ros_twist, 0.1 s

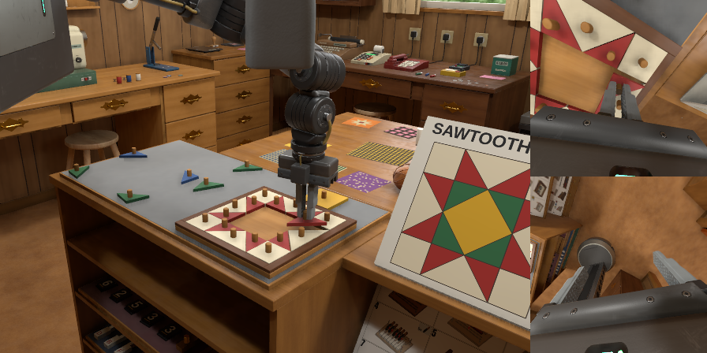R 425 -435 1302, 0 0 -100, 0 -100 0, 110. L 526 280 864, 0 0 -100, 85 -52 0, 11. Base. Camera 417 -657 1318, 2 93 -37, 100 -3 0

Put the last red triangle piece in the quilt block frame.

right_twist: {linear: {x: 0.000, y: 0.000, z: 0.000}, angular: {x: 0.00, y: 0.00, z: 0.00}}
right_gripper: {position: 0.110}
left_twist: {linear: {x: 0.009, y: -0.009, z: -0.034}, angular: {x: 0.00, y: 0.00, z: 0.00}}
left_gripper: {position: 0.000}
cmd_vel: {linear: {x: 0.000, y: 0.000}, angular: {z: 0.00}}
